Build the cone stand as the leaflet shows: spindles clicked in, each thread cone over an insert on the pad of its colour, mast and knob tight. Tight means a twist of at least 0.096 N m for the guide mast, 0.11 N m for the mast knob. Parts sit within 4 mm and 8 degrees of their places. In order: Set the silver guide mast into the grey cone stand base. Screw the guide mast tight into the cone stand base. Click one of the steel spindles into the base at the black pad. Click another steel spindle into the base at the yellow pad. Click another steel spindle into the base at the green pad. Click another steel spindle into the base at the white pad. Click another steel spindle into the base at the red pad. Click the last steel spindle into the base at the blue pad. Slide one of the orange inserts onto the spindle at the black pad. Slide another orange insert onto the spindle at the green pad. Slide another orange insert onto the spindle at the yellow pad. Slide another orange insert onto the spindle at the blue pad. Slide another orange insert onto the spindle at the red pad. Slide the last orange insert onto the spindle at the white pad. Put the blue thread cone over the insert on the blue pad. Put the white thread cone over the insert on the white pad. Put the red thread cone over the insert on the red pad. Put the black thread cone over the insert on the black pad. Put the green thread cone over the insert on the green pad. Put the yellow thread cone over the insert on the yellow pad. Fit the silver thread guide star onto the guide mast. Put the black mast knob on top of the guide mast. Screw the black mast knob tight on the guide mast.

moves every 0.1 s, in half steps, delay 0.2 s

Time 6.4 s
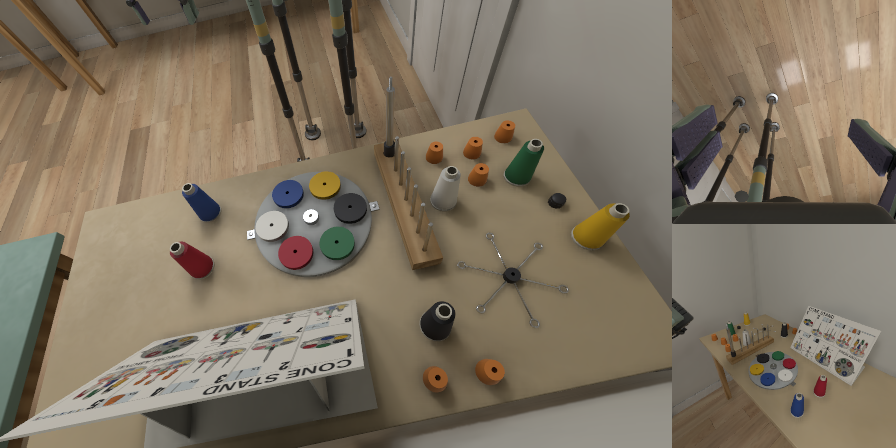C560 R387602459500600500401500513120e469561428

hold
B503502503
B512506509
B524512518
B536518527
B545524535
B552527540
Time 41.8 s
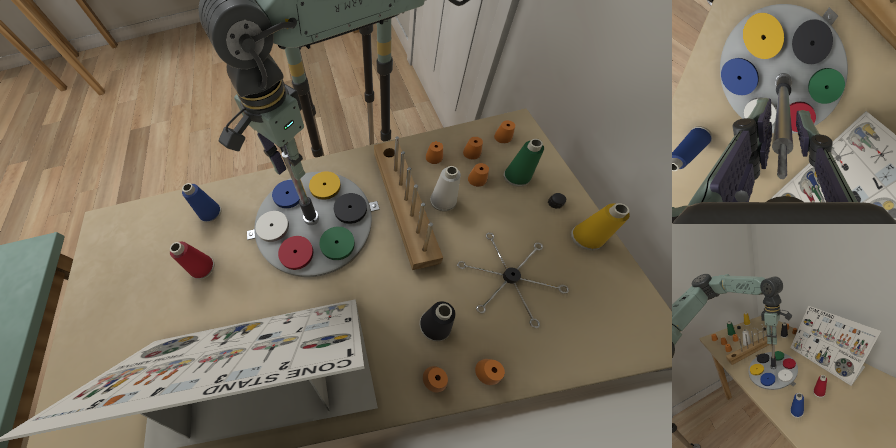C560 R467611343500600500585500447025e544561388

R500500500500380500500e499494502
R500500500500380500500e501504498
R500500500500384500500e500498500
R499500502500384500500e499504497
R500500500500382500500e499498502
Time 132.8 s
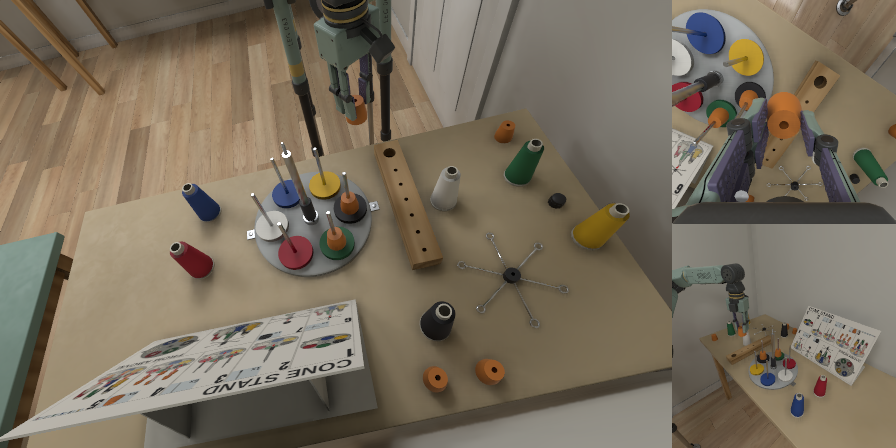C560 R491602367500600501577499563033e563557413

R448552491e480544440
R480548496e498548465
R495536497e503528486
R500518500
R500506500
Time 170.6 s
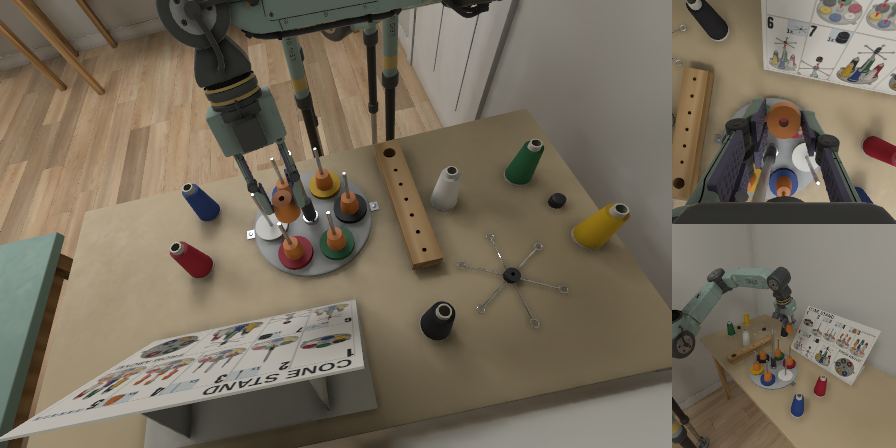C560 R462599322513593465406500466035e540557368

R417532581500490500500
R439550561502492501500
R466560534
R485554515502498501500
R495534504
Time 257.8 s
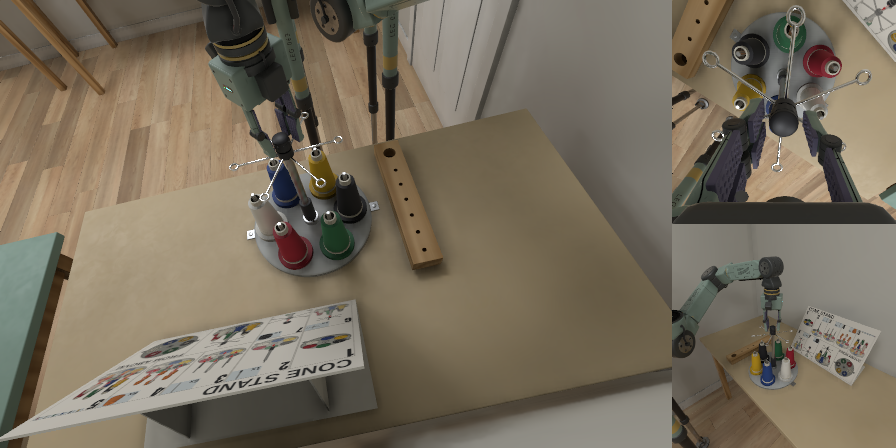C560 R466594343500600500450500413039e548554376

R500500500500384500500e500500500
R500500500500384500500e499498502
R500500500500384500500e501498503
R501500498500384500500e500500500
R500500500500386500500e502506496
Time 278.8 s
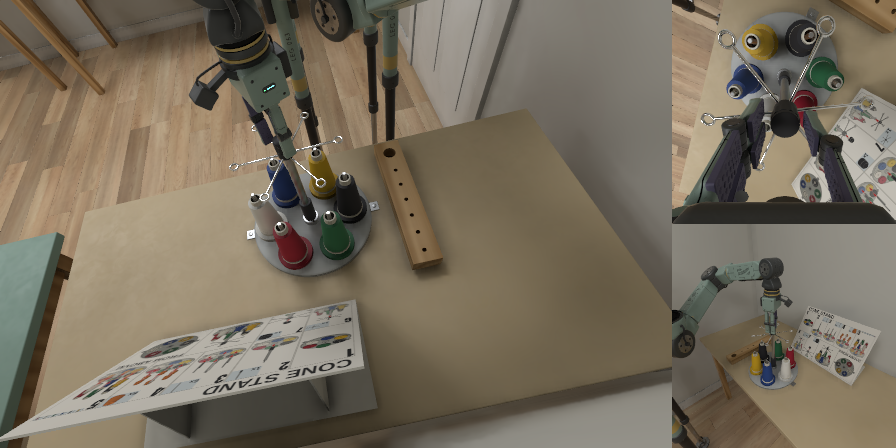C560 R466595343500600500572500431040e548554376

R500500500500386500500e500500500
R500500500500386500500e500494504
R500500500500384500500e500500500
R500500500500386500500e501510494
R500500500500386500500e500498500
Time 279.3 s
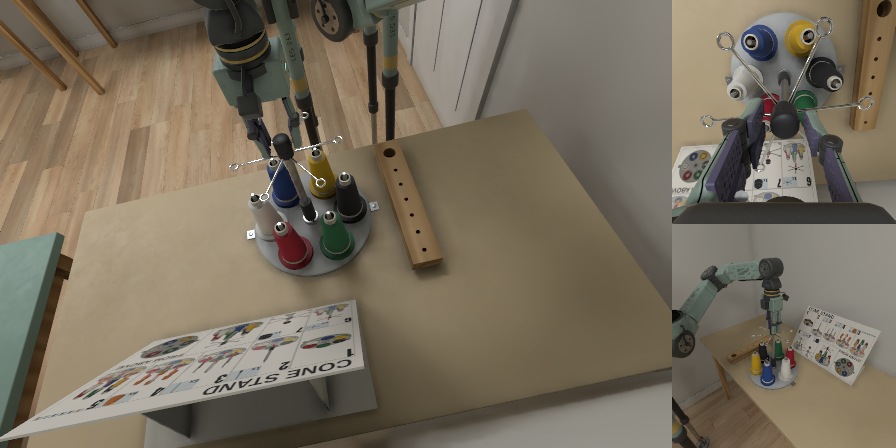C560 R466595343500600500596500527040e548554376

R500500500500388500500e499496502
R500500500500394500483e500486509
R500500500502432501500
R500500500500474500500
R500500500500496500500
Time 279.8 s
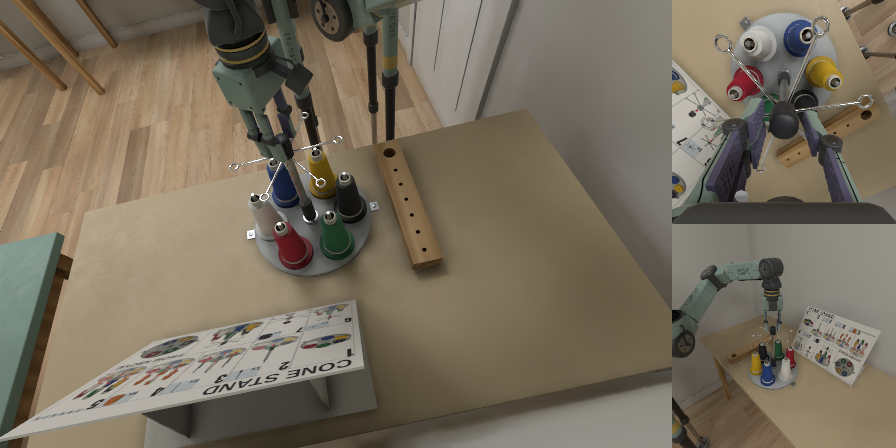C560 R466595343500600500538500592034e548552377

hold
hold
R500500500500508500500
R500500500500546500500
R500500500500588500500
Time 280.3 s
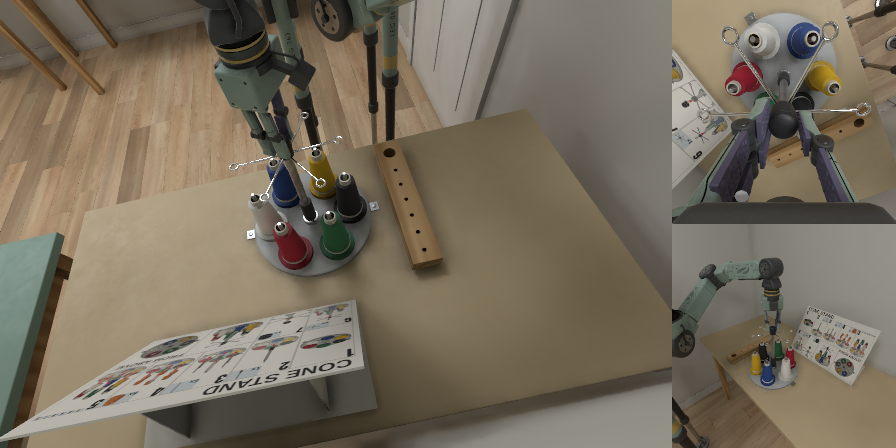C560 R466595343500600500538500592028e548552377

R500500500500610500500e497558462
R498500499500612500500e494550468
R498500499500614500500e497524485
R498502499500614500500e499504497
R498502499500614500500e500508496
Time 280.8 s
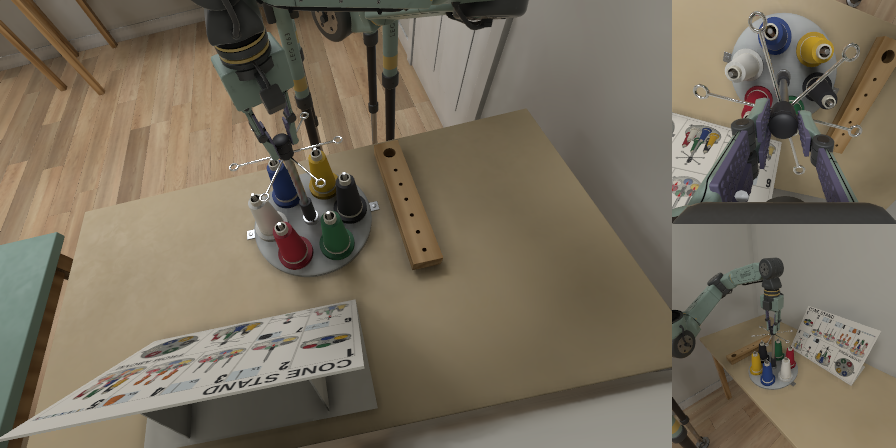C560 R466595343500600500597500525028e547563370

R498502499499616502500e501504498
R498502499500614500500e503496504
R498502499500612500500e500500500
R498502499502614501500e501498503
R497502501502612501500e500500500
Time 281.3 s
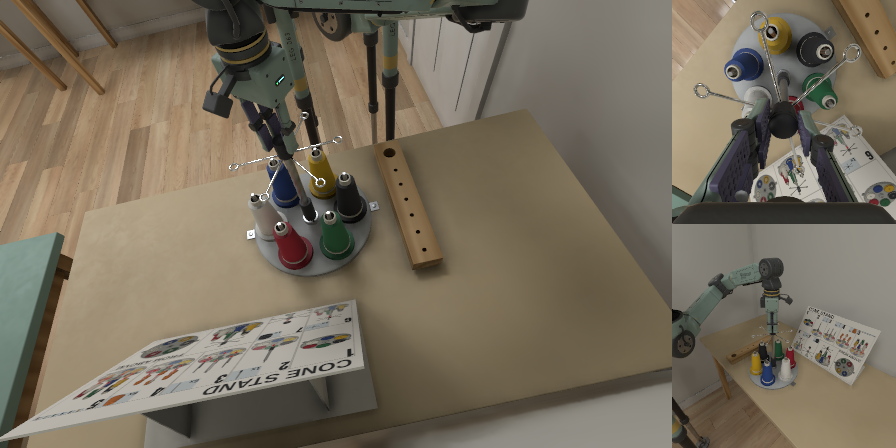C560 R467595343500600500571500429028e547563370

R497502501499612502500e500502500
R497502501501614503500e501496503
R497502501502616501500e500500500
R497502501500612500500e499502497
R497502501500612500500e501504498
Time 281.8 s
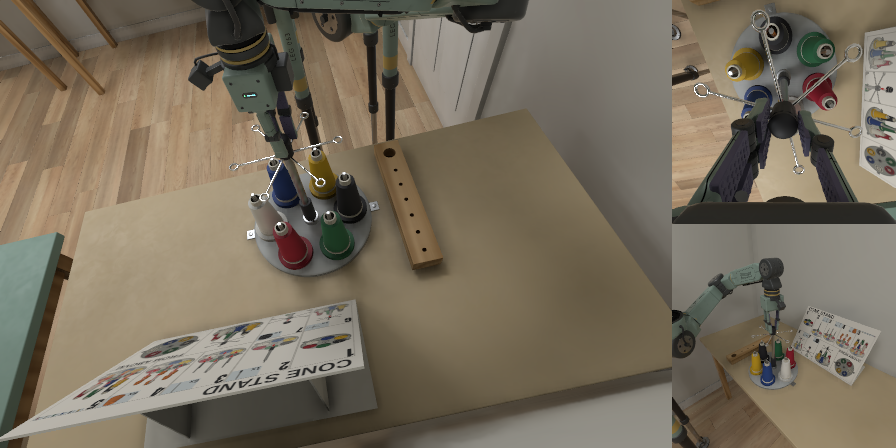C560 R467595342500600500475500403028e547563370

R498502504500616500500e501496503
R499502502502616501500e501496503
R499500502502616501500e501496503
R500500500500614500500e500508496
R499500497497614501500e500502500
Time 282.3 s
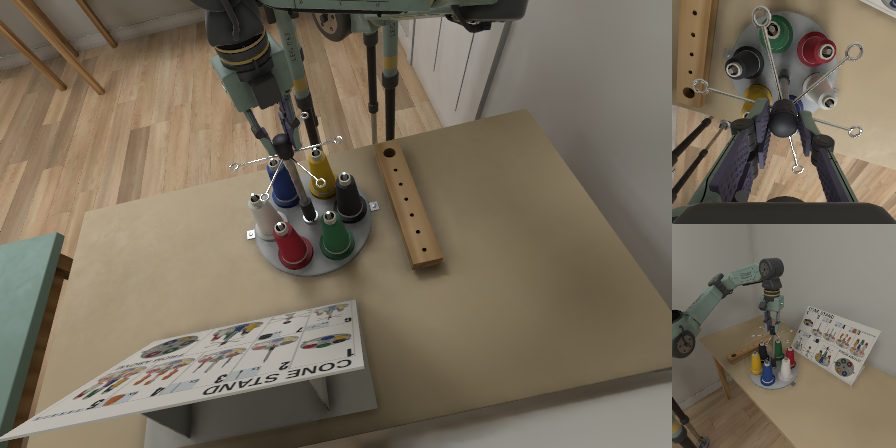C560 R466595343500600501404500471028e547563370

R498500499500616500500e501494503
R500500500500616500500e500500500
R500500500500616500500
R498500499499610502500e495528484
R498500499499572502500
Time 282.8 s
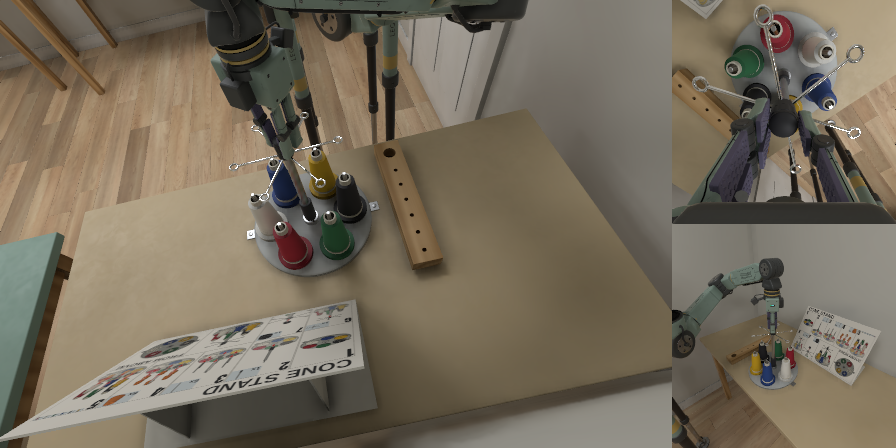C560 R467595343500600500425500567028e547565369

R500500500500528500500
hold
hold
R500500500500500500512
hold
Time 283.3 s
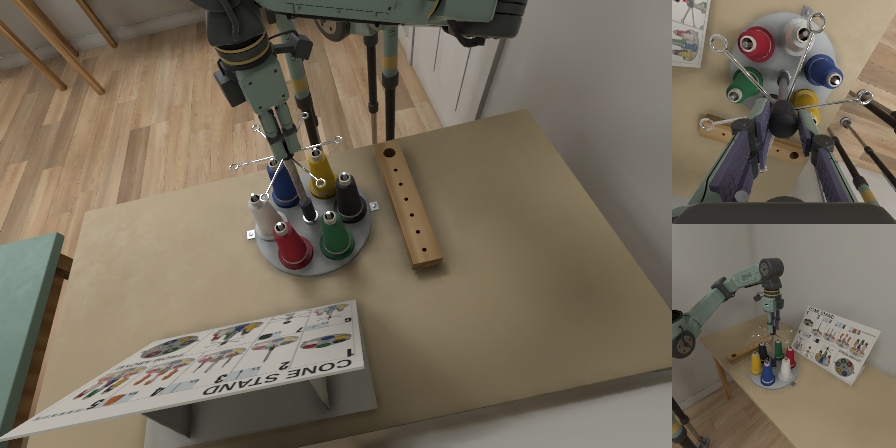C560 R466595343500600500450499587028e547567368

hold
hold
hold
hold
R500476500
R497452501500498500505
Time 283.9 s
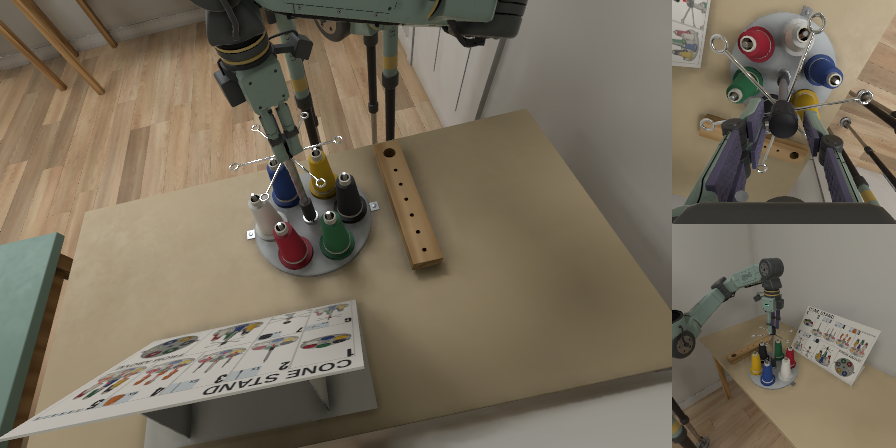C560 R466595343500600500450499587040e547567368

R481436506500490500500
R462436512500478500522
R432454523500464500500e445434501
R406476530498452499529
R396504531498448499500
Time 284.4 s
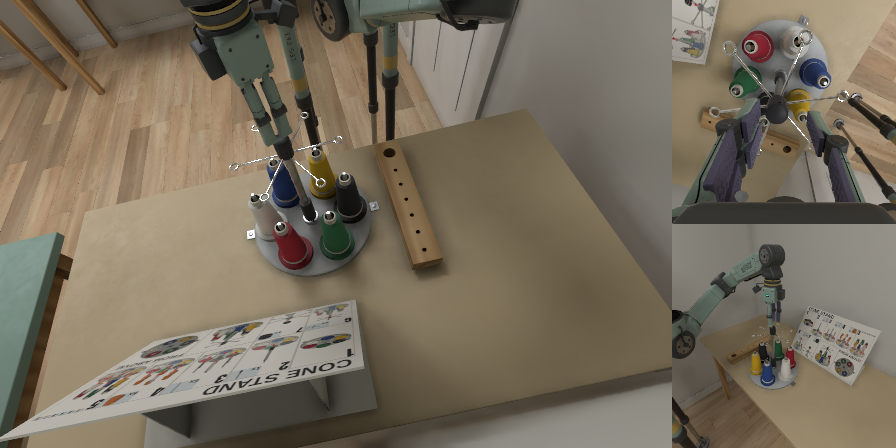C560 R461582344499600500440499580055e538556368

R404522529500452500500e430486475
R424526525501462503500e443506470
R446520517501474503500e459514474
R473512508499486502500e479512484
hold
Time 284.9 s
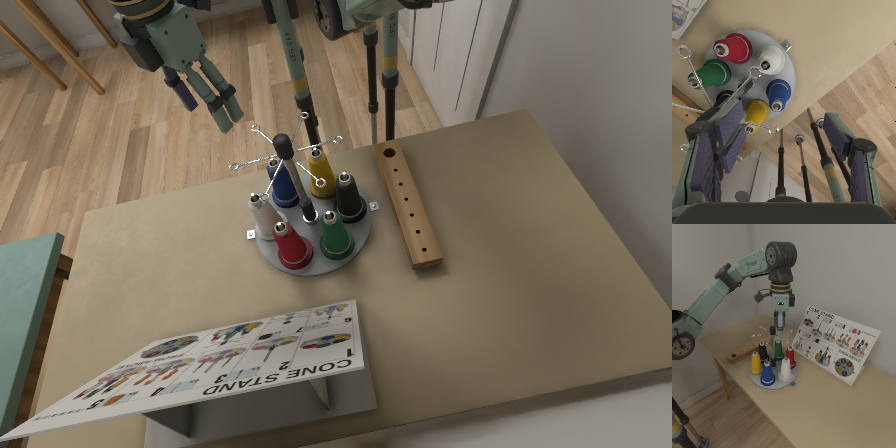C560 R437584352500600500414500551080e522550363

hold
R500500500502500501500
R500500500
hold
hold
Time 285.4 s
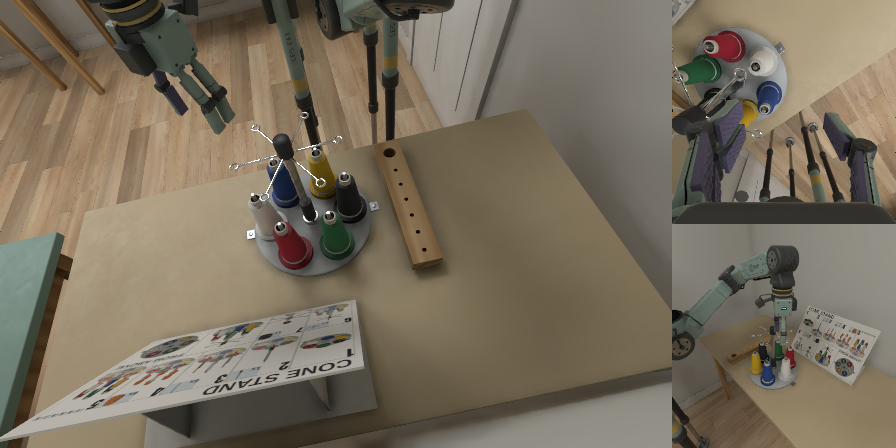C560 R435585352500600500412499547080e521551362

hold
hold
hold
hold
hold
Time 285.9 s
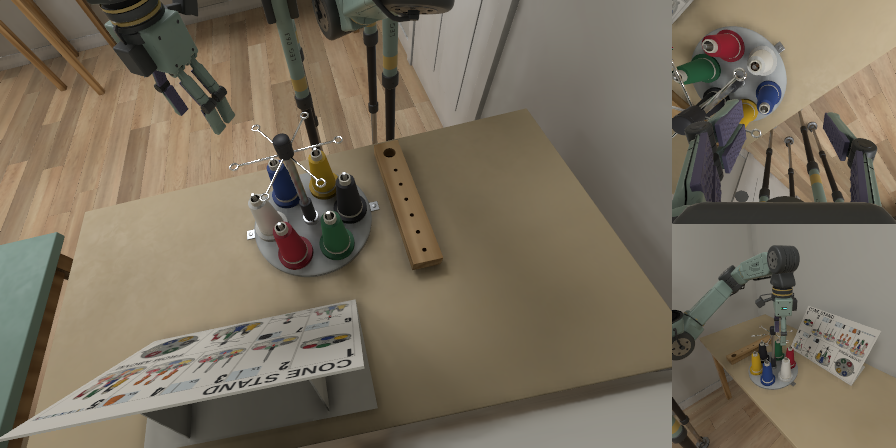C560 R435585352500600501412499547080e521551362

hold
hold
hold
hold
hold
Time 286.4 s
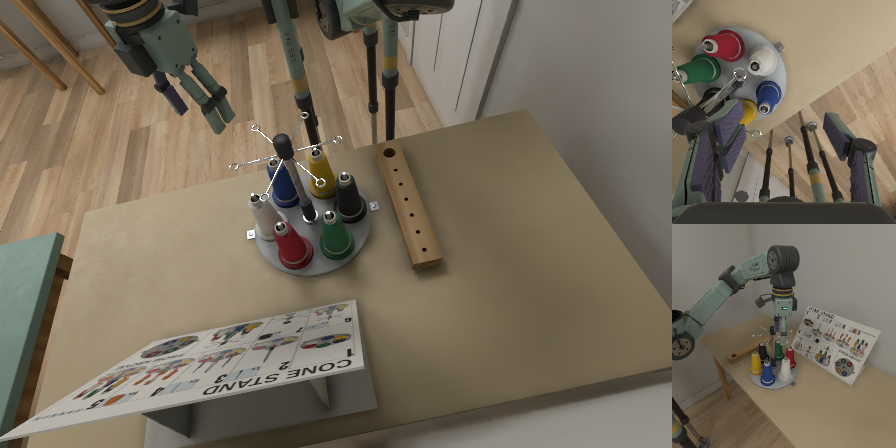C560 R435585352500600500412499547080e521551362

done
